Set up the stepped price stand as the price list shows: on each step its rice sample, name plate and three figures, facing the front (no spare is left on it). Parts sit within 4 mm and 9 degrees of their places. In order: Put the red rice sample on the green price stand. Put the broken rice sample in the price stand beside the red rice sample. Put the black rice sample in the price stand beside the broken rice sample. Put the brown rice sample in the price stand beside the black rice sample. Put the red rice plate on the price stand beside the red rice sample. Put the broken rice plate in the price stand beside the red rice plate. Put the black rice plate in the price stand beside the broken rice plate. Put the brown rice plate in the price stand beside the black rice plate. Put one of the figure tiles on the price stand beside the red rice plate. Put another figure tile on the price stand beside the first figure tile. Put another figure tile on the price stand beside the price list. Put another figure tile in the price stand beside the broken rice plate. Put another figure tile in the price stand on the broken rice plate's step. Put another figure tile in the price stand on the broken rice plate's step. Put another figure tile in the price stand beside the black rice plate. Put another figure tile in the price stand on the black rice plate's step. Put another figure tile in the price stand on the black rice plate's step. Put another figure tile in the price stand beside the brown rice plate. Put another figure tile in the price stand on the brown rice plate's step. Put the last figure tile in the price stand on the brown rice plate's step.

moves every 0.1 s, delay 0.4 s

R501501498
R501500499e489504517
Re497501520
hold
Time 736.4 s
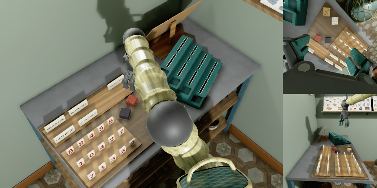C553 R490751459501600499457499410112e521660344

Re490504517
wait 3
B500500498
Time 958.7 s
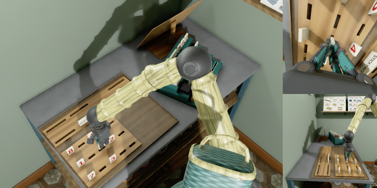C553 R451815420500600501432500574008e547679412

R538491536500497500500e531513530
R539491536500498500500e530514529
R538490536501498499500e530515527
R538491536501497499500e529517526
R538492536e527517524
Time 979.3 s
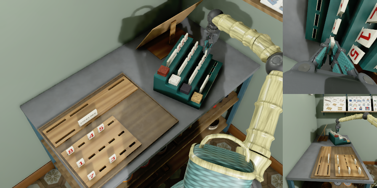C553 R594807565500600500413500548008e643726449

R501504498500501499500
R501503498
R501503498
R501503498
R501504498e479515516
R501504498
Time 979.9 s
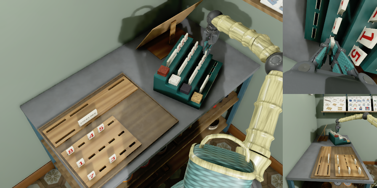C553 R594809565501600500413501549008e642726450

R501504498
R501503498
R501503497
hold
hold
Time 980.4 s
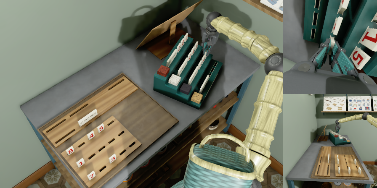C553 R594812565501600500413501549008e642727451

hold
R501499499500500500514
hold
R501499498
hold
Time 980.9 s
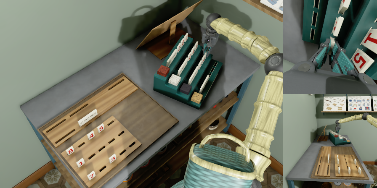C553 R594813565501600500413501549008e642728451

hold
hold
R502492498
R501484498
R498474496
R494469492
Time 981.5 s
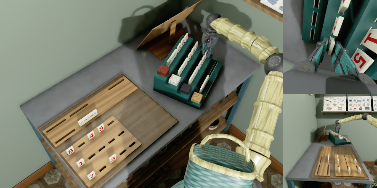C553 R594813565501600500413501549022e642728451

R485470485e477495507
R476473478500501500500e478493506
R468476471500502500500e476489504
R463477467500503500500e474486504
R461480465e472487504
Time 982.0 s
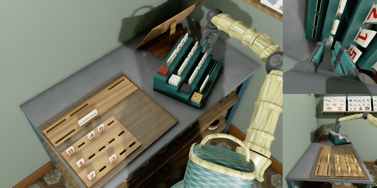C553 R592802563501600500413501549022e642722448

R461482465499502500500e470488505
R460484465499503500500e469489506
R460485465500503500500e468488506
R460485464500502500500e467488506
R460485464499502501500e466489507
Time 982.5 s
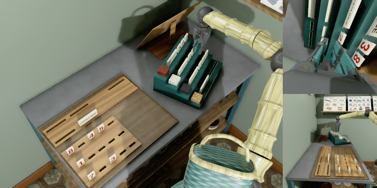C553 R573791547501600501414501552022e641711441

R463487468499503501500e465491508
R468490472e465494509
R469494473499502500500e465496510
R469497472e465497511
R465501469500502501500e463496511
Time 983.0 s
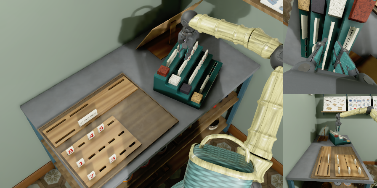C553 R551783529501600501417501556022e635701437

R462503466500503501500e460495510
R460506464500503500500e457496511
R459510465500502500500e455499512
R459512465499502501500e454500512
R459512465499503501500e453501512
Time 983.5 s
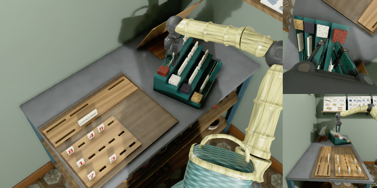C553 R534781516501600501419501558022e628695435

R460512465e452501511
R460513464500502501500e451503511
R459514464500503501500e450504510
R459514465e448506510
R459514465500502501500e448507509
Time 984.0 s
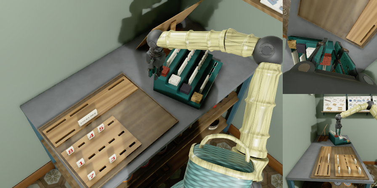C553 R510787495501600500422501563022e610688433

R459513465500503501500e448508509
R460514465e447510508
R460514465500502501500e447511507
R462513467500503501500e449513506
R463512468e450514506
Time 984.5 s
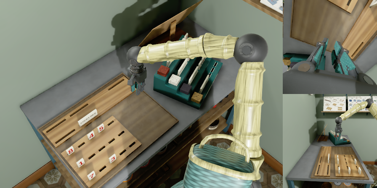C553 R487795477501600500425501566022e590684430

R465511470500502501500e453516505
R468510472500502501500e455516505
R470510474500502501500e457518505
R472510475e459518505
R474510476500501500500e462519506
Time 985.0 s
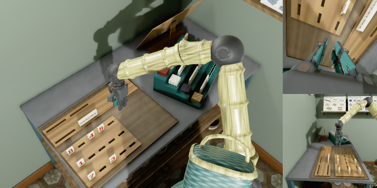C553 R466802459501600501428500569022e569683426

R475508479500502501500
R478507481
R480507482500501500500
R482506483500501500500
R483505485e475521509
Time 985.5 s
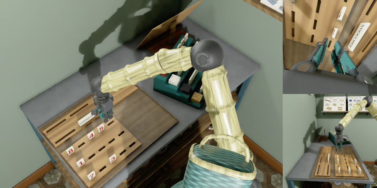C553 R450807446501600501430500571022e553684422

R486504487500501501500
R489505489
R491505491
R493504493
R496504496
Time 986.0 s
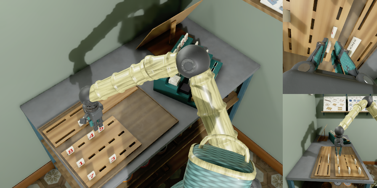C553 R439811437501600500432500573022e543686418

R499505497
hold
hold
hold
hold
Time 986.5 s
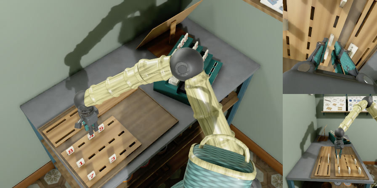C553 R435813434500600500432500573022e539687417

hold
R500501500
hold
hold
hold
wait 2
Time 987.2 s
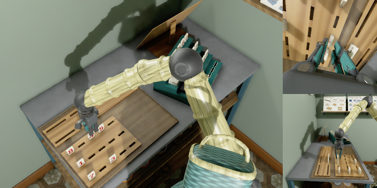C553 R435814434500600500432500573022e539687417

hold
R500506498
R499512498
R499519498500500499500e483526518
R500522498
R500519499
R500513498
R500507498
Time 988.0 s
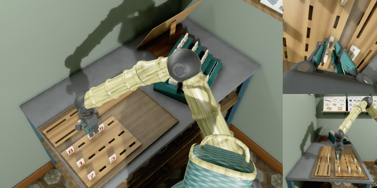C553 R435819434501600500432500573022e536689418

hold
hold
R501499499500500500478
hold
hold
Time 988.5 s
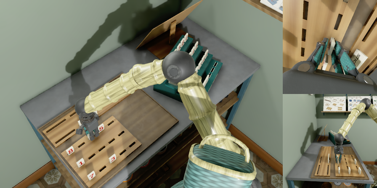C553 R435825434501600500432501573022e533692419

hold
hold
hold
hold
hold
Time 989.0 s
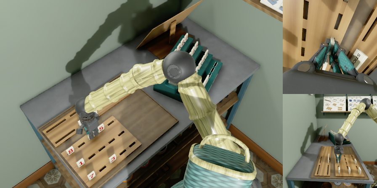C553 R435825434501600500432501573008e533692419

R500494499
R500487499
R503476500e504507512
R507469502e510504513
R515469508e516503514
R523474514500499500500e520504517
R533482520500498500500e526505522
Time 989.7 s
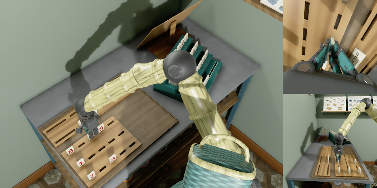C553 R435821434501600500432501573008e536689418

R541488524500498500500e529507525
R545492526500498500500e531509526
R545493527500497500500e530510525
R545493527500497499500e530512524
R546493527500498499500e530513523
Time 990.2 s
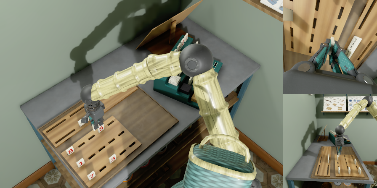C553 R447807442500600501431500572008e554683421

R546493528500498499500e530513522
R545492527500497500500e530514521
R545493527501497500500e529515520
R546493527501497499500e529516519
R545493527500498499500e526516518
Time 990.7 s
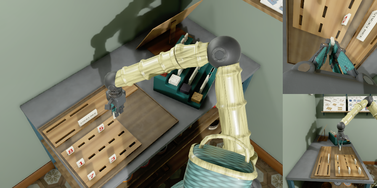C553 R472803457500600500427500569008e579682427

R545492528500498499500e526517517
R545492528500497499500e526518516
R545493527501497499500e524518515
R545493527501498500500e523518514
R546493527500498500500e521518513
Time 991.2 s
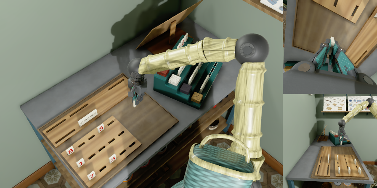C553 R497799472500600500424500565008e603684430

R546492528500498499500e519519513
R545492528501497499500e517519513
R544494527501497499500e514518513
R543495526501498499500e511518513
R544498527500498499500e510519513
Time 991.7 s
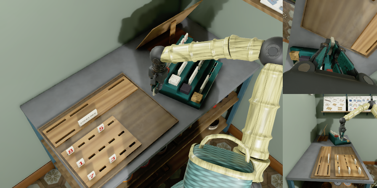C553 R521795487499600500421500561008e626690430

R545499528500498500500e509520514
R546501528501498499500e508520514
R546502528501497499500e506520514
R546504528501497499500e504520515
R546506527501498499500e502520516
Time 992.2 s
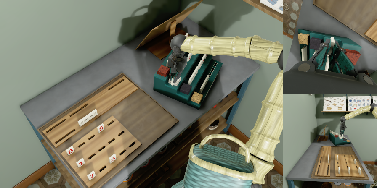C553 R545793502500600499418500557008e644698429

R546509527501498499500e500520517
R545511527500498500500e497519517
R543513526500498500500e495519518
R541514524501498499500e493519519
R537516521501498499500e490517520
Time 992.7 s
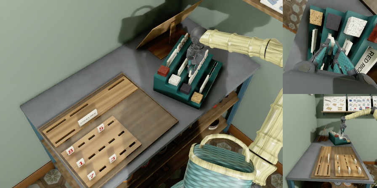C553 R570796517500600500415500553008e658709430

R531517518e487514520
R523519513501499499500e484512520
R516520508e482511521
R510519504
R505516501
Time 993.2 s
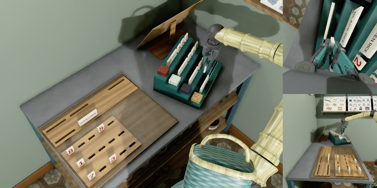C553 R591804531499600499413499549008e665719431

R502512499
R501508498
hold
hold
hold
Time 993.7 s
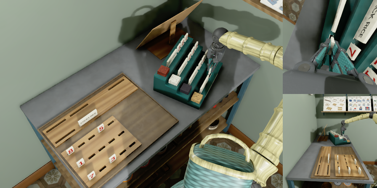C553 R597815535500600500413500549008e666723434

hold
hold
R502498497
hold
hold
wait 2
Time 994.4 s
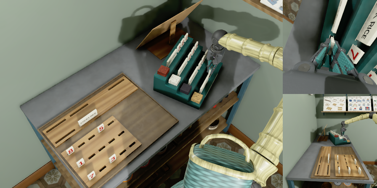C553 R597816535500600500413500549008e666723434

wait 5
R502500498500500499500
R502503498501500498500
R502504498
R502504498
R502503498
R501503498
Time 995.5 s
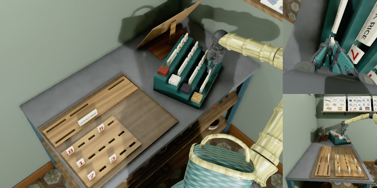C553 R597816535501600500413501549008e665723434

R501503498
R501503498
R502504498
R502505498
R502504498
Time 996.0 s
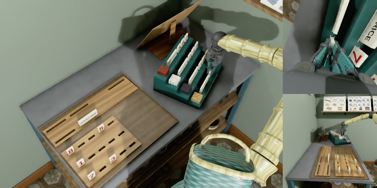C553 R597819535501600501413501549008e665723434

R501503498e481506518
hold
hold
hold
R501499498500500500514
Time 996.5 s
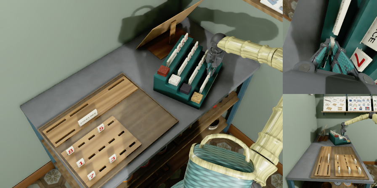C553 R597821535501600501413501549008e665724435

hold
hold
hold
hold
hold
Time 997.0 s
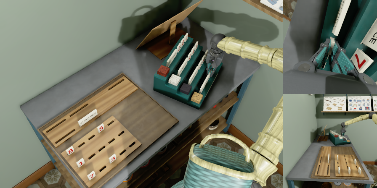C553 R597822535501600500413501549018e665725435

R502492499
R501484498
R499475496
R496469495e478490510
R492472493e477490511
R488480490500501500500e475491513
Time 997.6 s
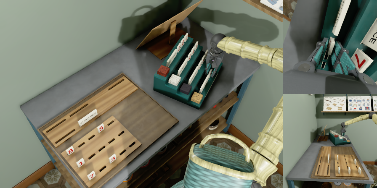C553 R597820535501600500413501549022e665723434

R482483487500502500500e473489513
R476483483e470487513
R468481478500502500500e467484513
R462480474500503500500e464481513
R458480472500503500500e461480513
